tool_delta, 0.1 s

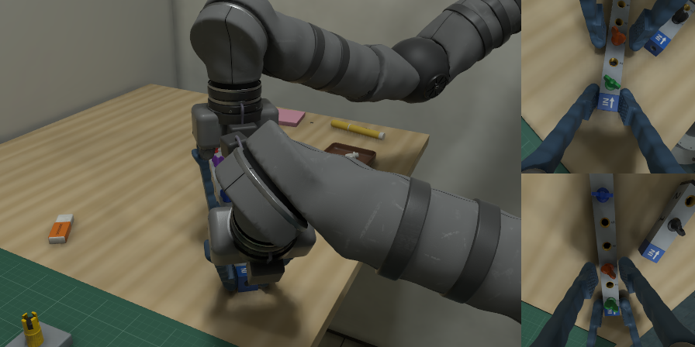R -29 361 566, 0 100 -1, 96 0 29, 29. L -13 387 487, -11 81 57, 98 0 19, 24. Camera 1207, 1 46 89, 100 -1 0

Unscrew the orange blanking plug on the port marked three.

R500500500500501575500 L500500500500500500476
